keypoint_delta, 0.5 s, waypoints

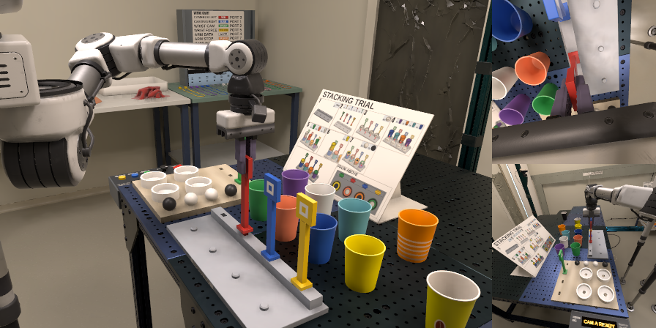R 1 299 793, 0 100 -1, -87 -1 -50, 9. Base. Camera 492, 0 35 94, 100 -1 0

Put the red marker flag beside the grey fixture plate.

R499510500494500496510500504 B500500500
